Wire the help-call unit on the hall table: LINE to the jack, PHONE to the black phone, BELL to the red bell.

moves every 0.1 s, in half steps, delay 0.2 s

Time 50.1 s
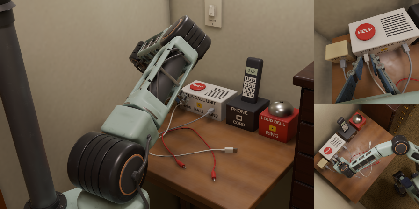C527 R513654568541580544574499433026e516565462

R498452416494522494500
R508466416490530492492
R518480420486536490500
R522488425486536490500
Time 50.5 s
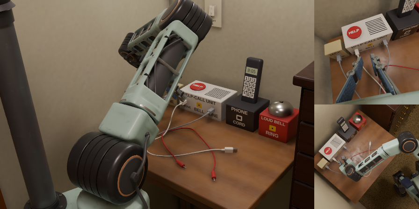C527 R513644549552579532561493421021e515553456

R526498429486536492500
R532502431484538494500
R535508435484536494500e500518512
R535514439484536494500
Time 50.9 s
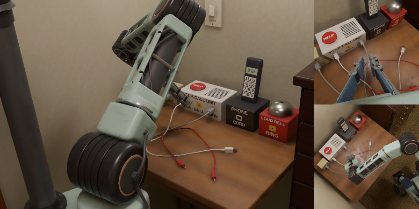C527 R518643535560579512540483410018e512551456

R537520441486536494500
R537522445486536496500
R537526447484534498500
R539534451484534498500
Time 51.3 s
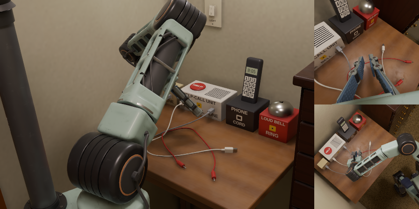C527 R527647521562577484512470405018e513556459

R539542455484534500500
R537546461486534500500
R531544473490528500500
R520538488492518500500
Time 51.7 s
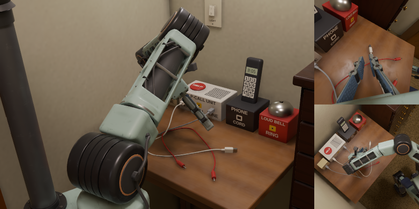C527 R534655513556574463491461408018e516566463

R510522496
R504508498
hold
hold
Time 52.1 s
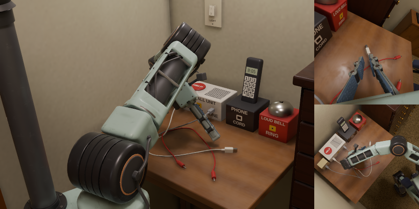C527 R537661511553573456484457411018e516572465

hold
R504502500
R508502498
R512502496
R512502496
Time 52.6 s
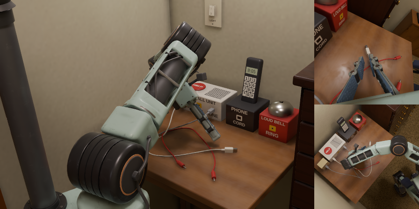C527 R538661511553573456484458411018e516572464

R510502498
R508502498500502498500
R510502496
R510502496
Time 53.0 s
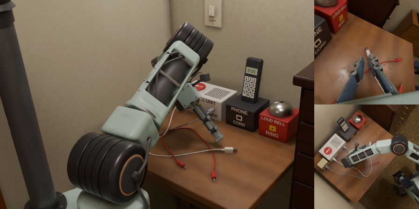C527 R540661510553573456484458411018e517572464

R510502496
R510504498
R512504498
R512502496
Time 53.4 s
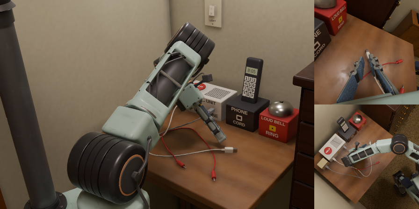C527 R542662510553572456483458411018e518572463

R510502496
R508504496
R508508496
R508508496
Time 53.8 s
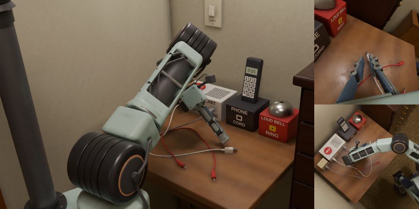C527 R545662509553572456483458411018e519572463

R504506496
R502506498
R502506498
R502506498
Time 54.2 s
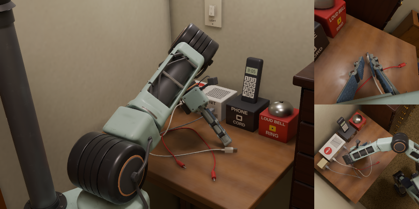C527 R546664508553572455483458411018e520572462

R502504498
R502504498
R502506498
R502506496
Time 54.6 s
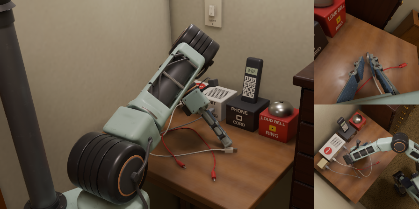C527 R546665508553572456483458411018e521573462

R500500500
hold
hold
hold
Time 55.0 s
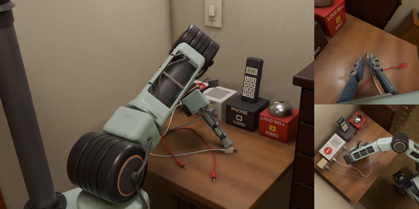C527 R546665507553572455483458411018e521573462

hold
hold
R498502496
R498502492
R498504488
